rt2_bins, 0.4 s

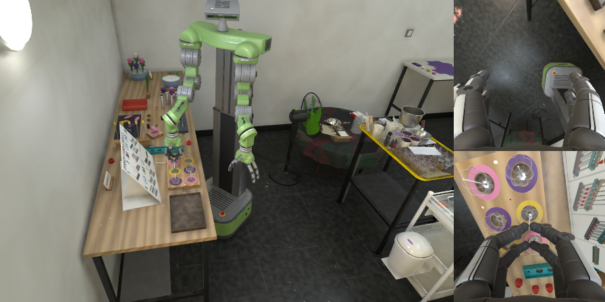R 492 23 110, 0 -1 -100, 61 -79 0, 0, tips 18 -8 147, 18 8 146, -18 7 146, -18 -7 146. L 397 429 143, 0 0 -100, 0 -100 0, 126, tips 18 74 147, 18 -74 147, -18 -74 147, -18 74 147. Base. Camera 1407 1015 1122, -67 -46 -58, -59 81 4

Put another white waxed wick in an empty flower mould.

0 129 128 109 128 128 128 255 128 128 128 128 128 128 128 128 128 128 128 128 128 128 128 128 128 128 0 128 128 128 128 128 128 128 128 128 128 128 128 128 128 128
